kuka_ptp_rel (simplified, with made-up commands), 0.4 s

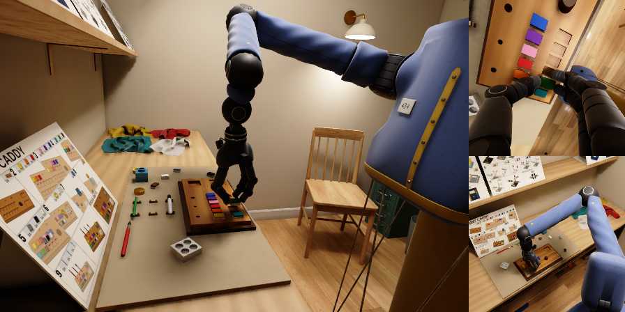R joints 108 23 -116 117 -73 10 -26, 621 -79 885, -6 -13 -99, -89 -45 12, 21, tips 0 -23 177, 15 19 177, -15 24 178. Torso joints 659. Base. Camera 740 646 1237, -15 -94 -30, -99 13 8

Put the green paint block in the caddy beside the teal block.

PTP_REL {A1 1.40, A2 -1.73, A3 -3.30, A4 -0.10, A5 3.55, A6 0.17, A7 0.86}
GRIP(19.5)
SET_thumb({thumb_x 0.0, thumb_y -1.4, thumb_z -0.3})
SET_index({index_x 0.0, index_y 1.5, index_z 0.0})
SET_base({forward 0.0, left 0.0, turn_left -0.01})
